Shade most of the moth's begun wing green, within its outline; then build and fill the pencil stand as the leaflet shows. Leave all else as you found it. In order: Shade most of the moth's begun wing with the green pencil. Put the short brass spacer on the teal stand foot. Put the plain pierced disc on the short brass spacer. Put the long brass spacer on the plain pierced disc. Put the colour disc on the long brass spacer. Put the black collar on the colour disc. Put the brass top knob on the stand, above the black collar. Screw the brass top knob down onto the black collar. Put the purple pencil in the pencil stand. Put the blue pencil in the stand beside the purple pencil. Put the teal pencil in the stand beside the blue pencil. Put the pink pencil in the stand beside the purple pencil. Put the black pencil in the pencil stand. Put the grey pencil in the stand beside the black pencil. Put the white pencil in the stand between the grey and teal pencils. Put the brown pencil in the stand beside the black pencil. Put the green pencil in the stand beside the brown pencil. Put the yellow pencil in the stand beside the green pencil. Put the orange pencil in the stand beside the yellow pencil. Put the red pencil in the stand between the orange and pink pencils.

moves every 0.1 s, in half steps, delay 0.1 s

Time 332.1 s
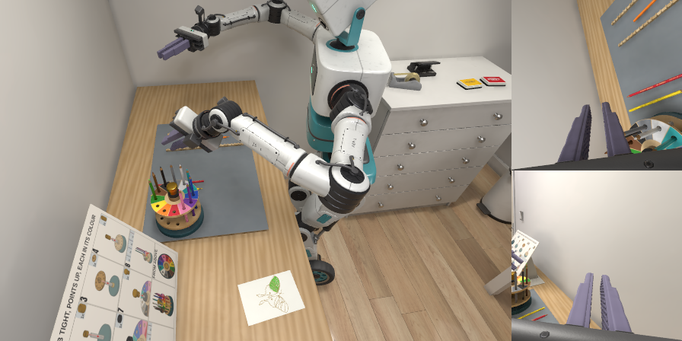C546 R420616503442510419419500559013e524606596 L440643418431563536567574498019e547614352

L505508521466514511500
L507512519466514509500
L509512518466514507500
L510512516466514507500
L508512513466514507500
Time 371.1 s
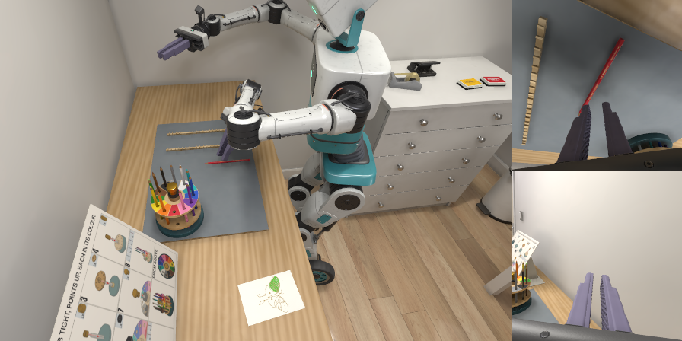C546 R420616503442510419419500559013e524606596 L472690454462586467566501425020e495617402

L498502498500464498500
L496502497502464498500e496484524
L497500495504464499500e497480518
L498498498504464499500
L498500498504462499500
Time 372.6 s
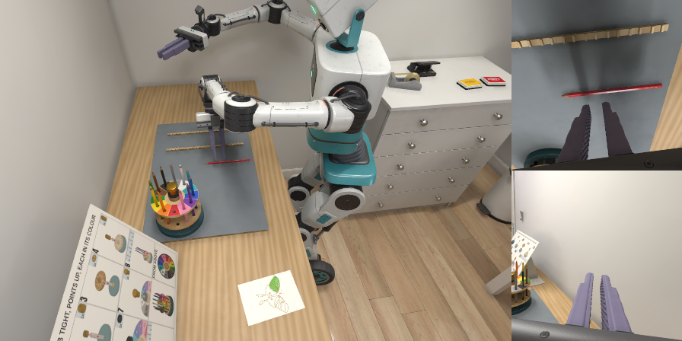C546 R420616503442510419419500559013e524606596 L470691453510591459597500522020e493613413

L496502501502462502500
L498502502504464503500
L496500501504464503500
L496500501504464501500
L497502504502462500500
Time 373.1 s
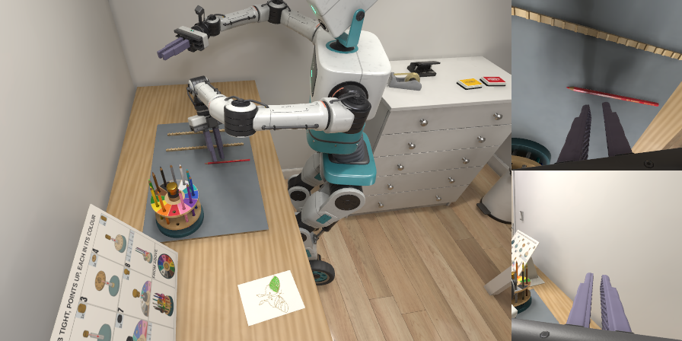C546 R420616503442510419419500559013e524606596 L469691453522592467583500555020e493615412

L495502503502462502500e501500494
L495500503502464502500
L496500501502464502500
L496502501504462503500
L494502501502462502500
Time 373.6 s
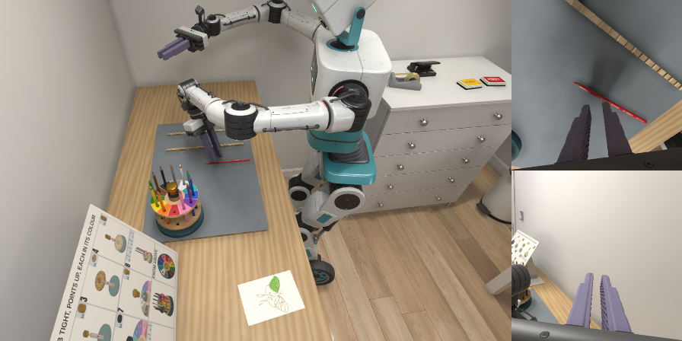C546 R420616503442510419419500559013e524606596 L468691454530593476562500579020e493616411

L494502501502464502500
L493500503501464504500
L494500501501464504500
Re500502500 L494500501502464502500e505496485
L492502501500462502500
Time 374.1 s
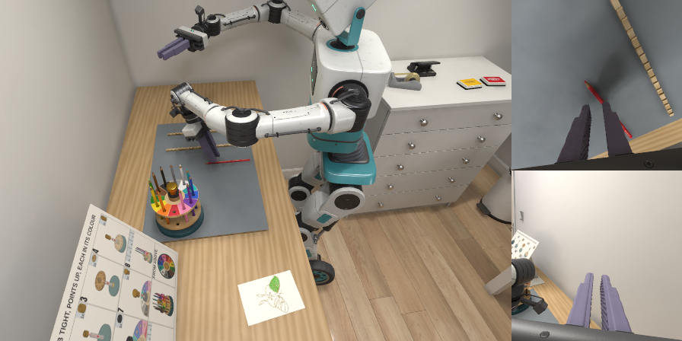C546 R420616503442510419419500559013e524606596 L467691454533594491527500596020e494618406

L491500503499462504500
L493500503501464504500
L494500501502468502500
L494500501502472502500
L496500499500480502500
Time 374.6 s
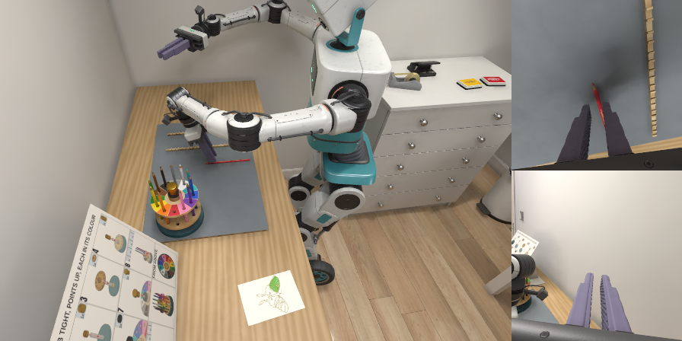C546 R420616503442510419419500559013e524606596 L465692455532595501496500600020e496618401

L498502500500488502500
hold
L500500500
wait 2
L500504502
L499510504
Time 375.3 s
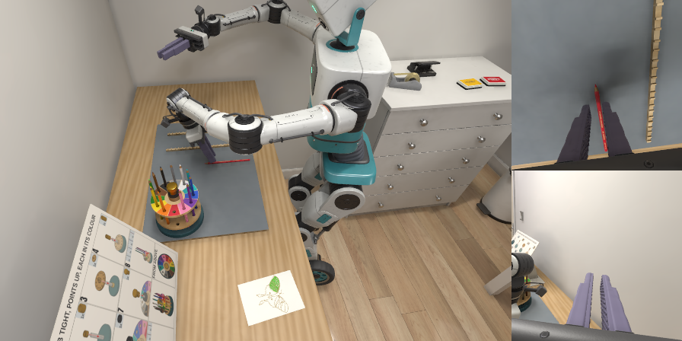C546 R420616503442510419419500559013e524606596 L464692455530595504486500599020e496618399

L499520504
L499526504
L500524502
L498516502
L500510500
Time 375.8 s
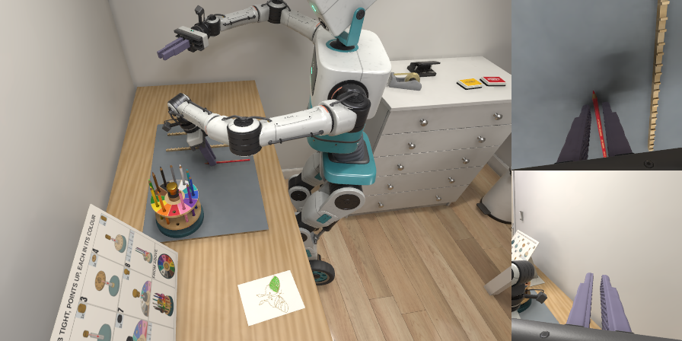C546 R420616503442510419419500559013e524606596 L464697455531595504486500599020e496620400

L500504500
hold
L500500500500500498480
hold
hold
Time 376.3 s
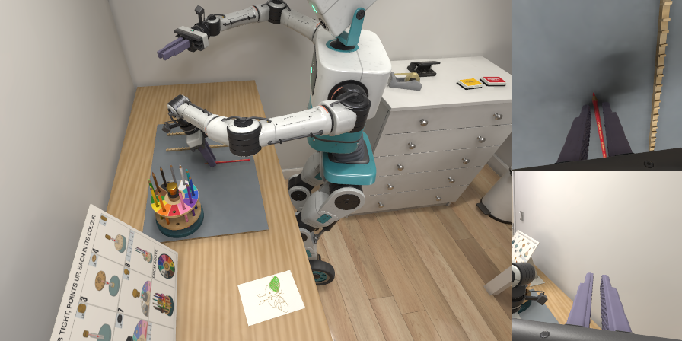C546 R420616503442510419419500559013e524606596 L464698456531595504486500599019e496621401

hold
hold
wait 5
L500492500
L500480498502500502500e501480492
L499460494506504503500e505476483
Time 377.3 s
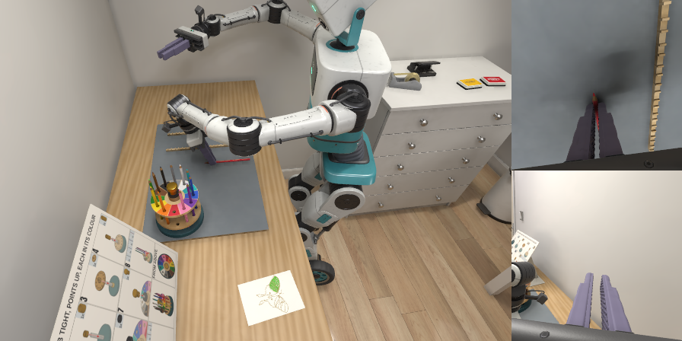C546 R420616503442510419419500559013e524606596 L464697456531595505486500599007e496621401

L496442487507506505500e511472473
L493424479513510508500
L493410470520514511500
L492402464524518514500
L490402462524520514500
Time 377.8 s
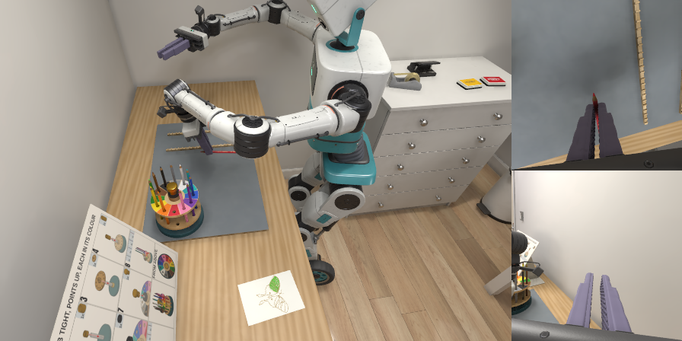C546 R420616503442510419419500559013e524606596 L462677450523596514496486599007e500613391

L490404460526520514500e537476447
L490406460526518516500e539478450
L488412460525518518500e538484456
L489420458523520520500e534488463
L487430455523518522500
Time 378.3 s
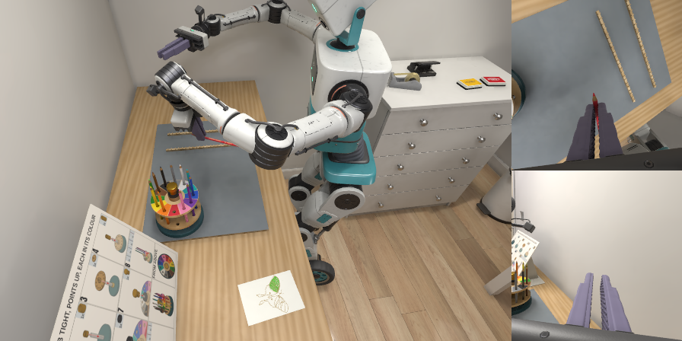C546 R420616503442510419419500559013e524606596 L459652439512593534518464592007e511607376

L487438455523518522500
L487442455522518524500
L487444455520518526500
L487444453520518526500
L487446453520516526500
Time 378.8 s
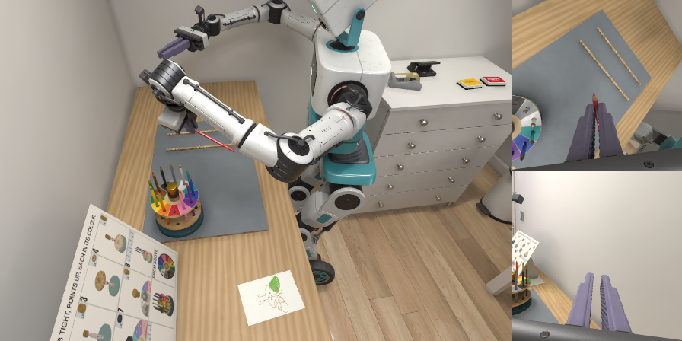C546 R420616503442510419419500559013e524606596 L456635426499585552543453577007e520607367

L488450451520516528500
L486452449517514529500
L486452449517514531500
L488454447517514531500e525500484
L488456447517512531500
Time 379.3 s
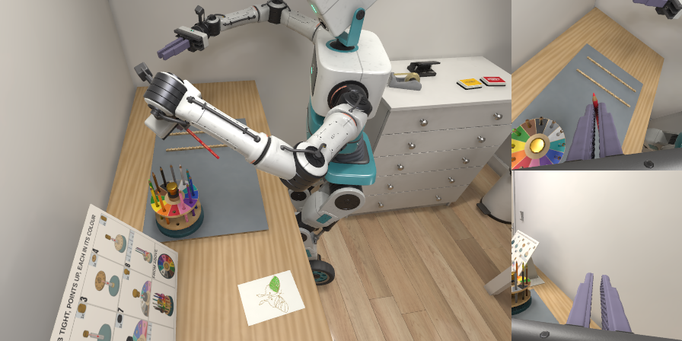C546 R420616503442510419419500559013e524606596 L453621412486572568566456561007e527609362

L486458447515510533500
L487470445515510533500
L489480443515510533500
L489490441513508535500
L490498440512506536500
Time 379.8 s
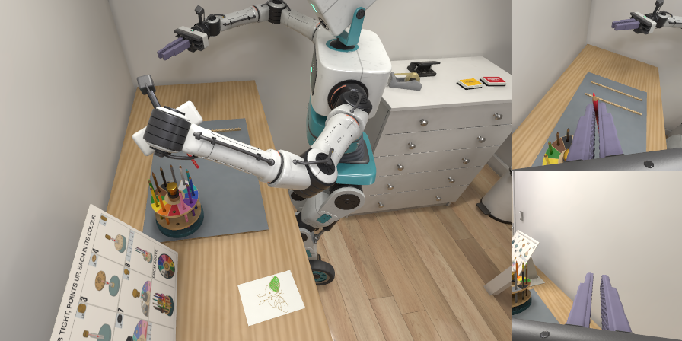C546 R420616503442510419419500559013e524606596 L449612397473555579583472548007e532610358

L490502440512506536500
L490504440511504534500
L491508446509504530500
L493514454508504526500
L495524471505504519500
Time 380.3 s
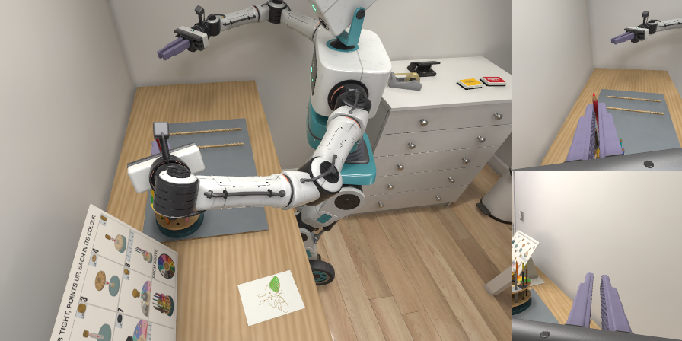C546 R420616503442510419419500559013e524606596 L447613382463537585590493542007e534615357

L496532485502502511500
L499536494
L500538498
L500540500
L500540500
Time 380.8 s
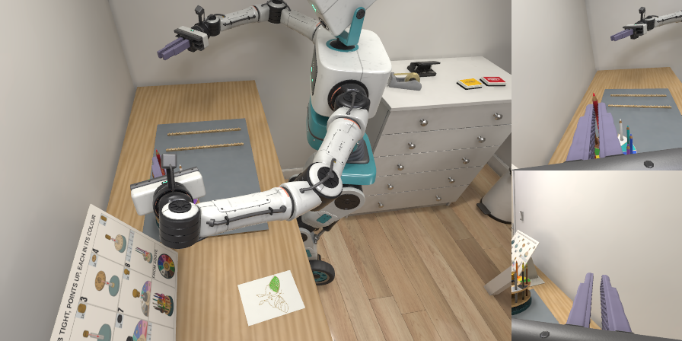C546 R420616503442510419419500559013e524606596 L446622378462531587591500540007e535618356

L500542500e511506494
L500540500e511504496
L500534500
L500532500
L500524500
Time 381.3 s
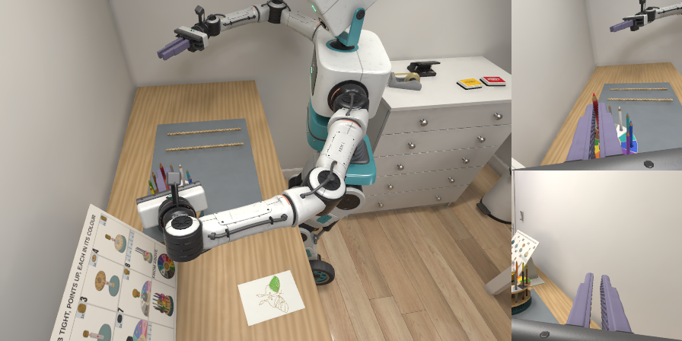C546 R420616503442510419419500559013e524606596 L446633378462531587591500540007e538621355

L500514500
hold
hold
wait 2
L500502502
L500504502
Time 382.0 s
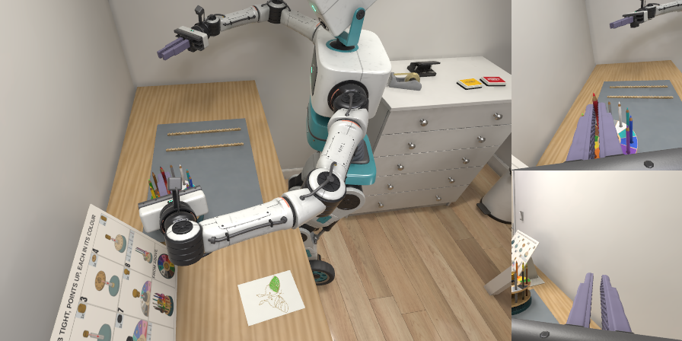C546 R420616503442510419419500559013e524606596 L446636378462532587591500540007e538621355

L498504502
L498504502
L500506502
L500508500
L500510498
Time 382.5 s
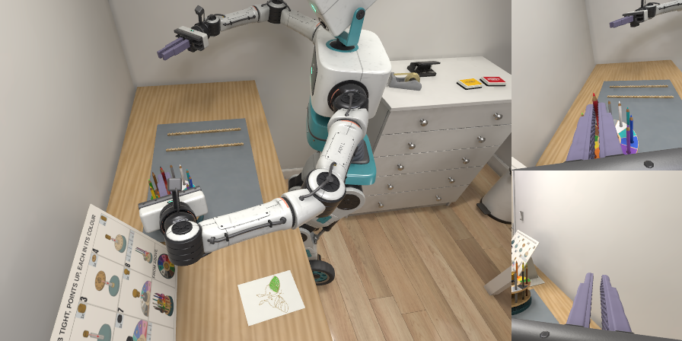C546 R420616503442510419419500559013e524606596 L446637379462531587592500540007e538622355

L500510500
L500508500
hold
L500500500
hold
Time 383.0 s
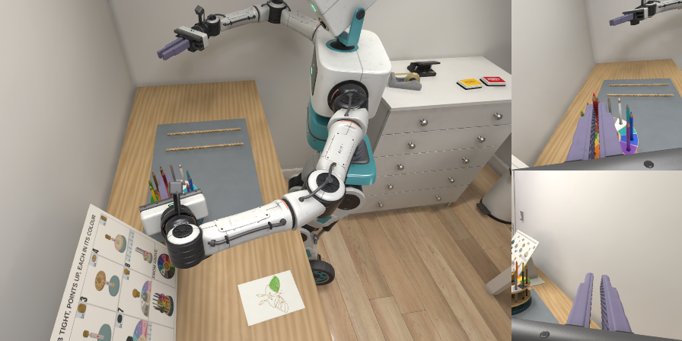C546 R420616503442510419419500559013e524606596 L446639379462531587591500540007e538622355

hold
L500508500
L500518500
L500532500
L500544500
L498548500
L498544500e495526505
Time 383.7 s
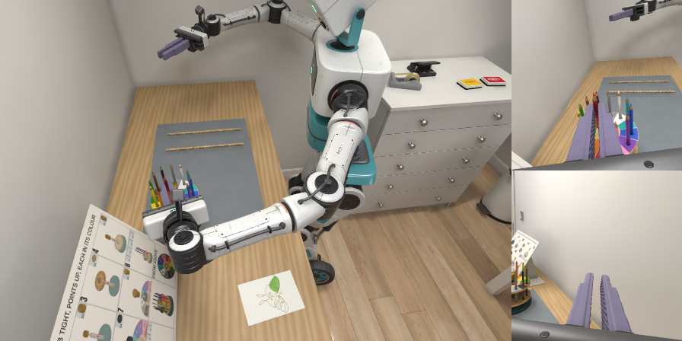C546 R420616503442510419419500559013e524606596 L446645379462531587592500540007e538624355

L500534500
L502526500
L500514500
L500508500
L500504500
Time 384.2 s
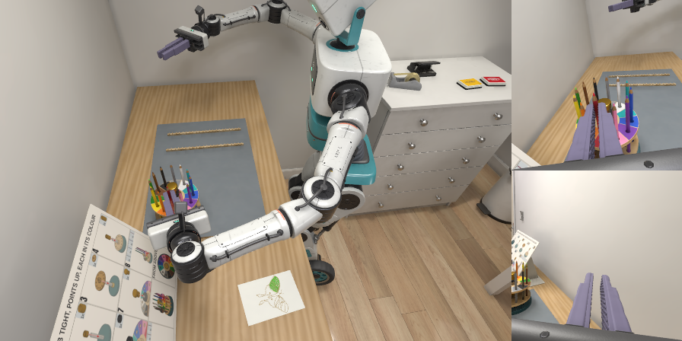C546 R420616503442510419419500559013e524606596 L446654379462531587591500540007e538628356

hold
hold
L500504500
L500512500e498512502
L500520500e495520503
L500524500e497522506
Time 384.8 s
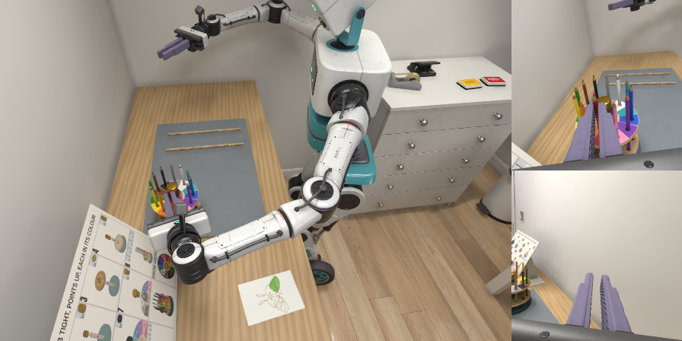C546 R420616503442510419419500559013e524606596 L446655379462531587592500540007e538630356

L500520500
L500514500
hold
L500502500500500500510
L500502500500500500506
